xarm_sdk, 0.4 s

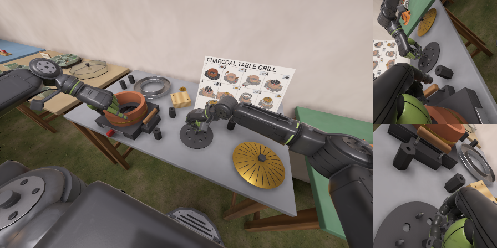R 462 151 48, 1 6 -100, 28 96 6, 0, tips 18 40 105, 19 50 106, 6 45 65, -10 42 58, -21 41 53. L 323 459 150, 26 -2 -96, -14 99 -6, 69, tips 15 12 123, 15 -102 125, 6 -43 75, -10 -40 66, -22 -39 59. Base. Head 23 48. Camera 94 35 515, 62 26 -75, 39 -92 0
right.set_servo_cartesian([461.9, 151.1, 48.1, 176.7, -0.5, 164.0])
right.set_gripper_position(0)
right.move_thumb(17.7, 40.2, 105.2)
right.move_index(19.5, 50.2, 106.4)
right.move_middle(6.4, 44.9, 64.5)
right.move_ring(-9.7, 42.3, 57.9)
right.move_little(-21.5, 41.1, 52.6)
left.set_servo_cartesian([322.7, 459.3, 150.1, -176.5, 15.0, -171.1])
left.set_gripper_position(614)
left.move_thumb(14.7, 11.7, 122.7)
left.move_index(15.2, -101.9, 124.9)
left.move_middle(6.4, -43.4, 74.7)
left.move_ring(-9.9, -40.3, 65.9)
left.move_little(-21.5, -38.9, 59.4)
base.move(0.0, 0.0, 0.0)
head.move(22.7, 48.1)

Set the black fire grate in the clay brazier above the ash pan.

right.set_servo_cartesian([462.1, 150.3, 47.8, 176.6, -0.6, 164.0])
right.set_gripper_position(31)
right.move_thumb(16.9, 30.3, 106.2)
right.move_index(17.8, 62.7, 107.7)
right.move_middle(6.5, 44.0, 67.8)
right.move_ring(-10.3, 40.9, 60.2)
right.move_little(-20.8, 39.8, 53.3)
left.set_servo_cartesian([326.0, 450.1, 157.1, -176.2, 13.9, -168.7])
left.set_gripper_position(407)
left.move_thumb(14.7, -6.3, 124.7)
left.move_index(15.2, -89.9, 125.9)
left.move_middle(6.3, -43.3, 75.3)
left.move_ring(-9.9, -40.4, 66.3)
left.move_little(-21.2, -39.3, 59.5)
base.move(-0.1, 0.0, 0.0)
head.move(22.6, 48.1)
